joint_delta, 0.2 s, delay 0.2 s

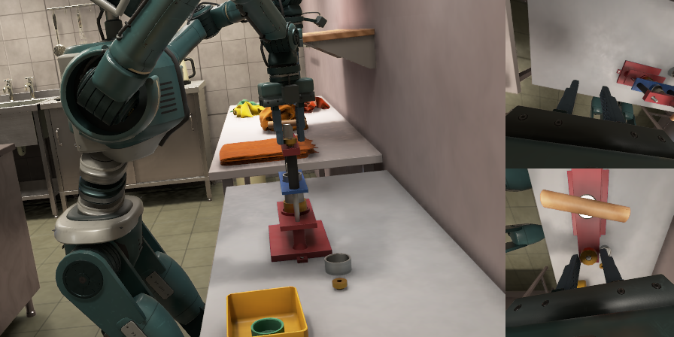R joints 137 18 -131 112 -51 59 145, 384 -78 267, 0 0 -100, 98 20 0, 35. L joints 134 55 -117 100 -65 96 -140, 434 295 369, 0 0 -100, 0 -100 0, 38. Torso joints 396. Base. Camera 320 -1334 496, -2 97 -22, 99 -1 -11

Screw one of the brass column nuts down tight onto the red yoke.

R425551589501415573047500 B500500500
